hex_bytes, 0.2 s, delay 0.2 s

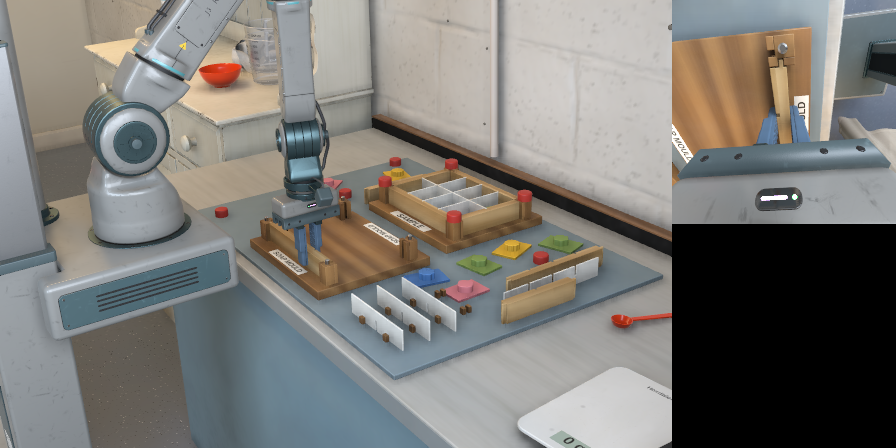R -85 696 1486, 0 100 1, -87 1 -50, 15. Base. Camera 742, -2 39 92, 100 5 0

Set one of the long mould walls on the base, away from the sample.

8037F97F9800800800B80800800800
